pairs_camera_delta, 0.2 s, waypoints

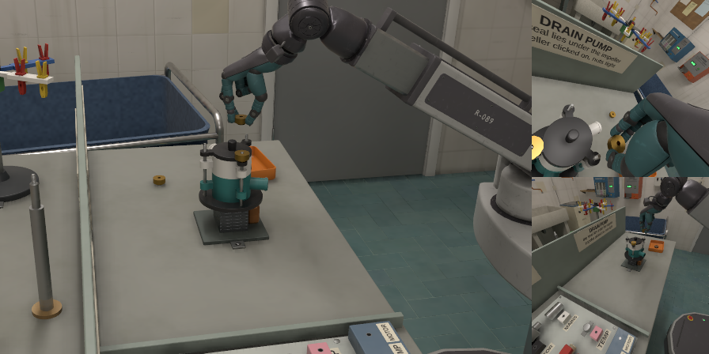R -45 -110 1345, -5 91 42, -88 -24 41, 17, tips 15 31 122, 24 62 123, 6 64 123, -8 29 65, -17 31 57. Base. Camera 667, 4 -91 -42

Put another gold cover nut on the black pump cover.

position x=+9 y=+8 z=-12 rotation rx=-0.2 ry=+1.9 rz=+0.4 grip=-15 thumb thumb_x=+1 thumb_y=+18 thumb_z=-7 index index_x=-2 index_y=-9 index_z=-2 middle middle_x=+0 middle_y=-11 middle_z=-4 ring ring_x=+0 ring_y=+0 ring_z=-1 little little_x=+0 little_y=+0 little_z=+1 | base forward=+0 left=+0 turn_left=+0.0
